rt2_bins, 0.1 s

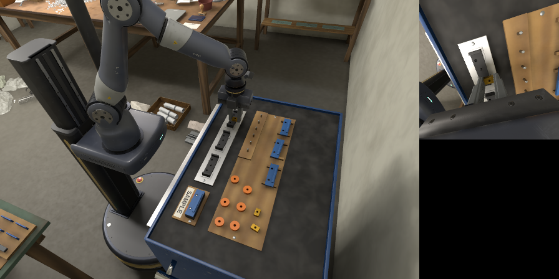R 468 174 41, 0 -1 -100, 100 2 0, 21. Base. Camera 679 -470 678, -30 60 -74, 92 38 -7

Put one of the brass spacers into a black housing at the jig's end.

0 126 133 128 128 128 128 233 128 128 128
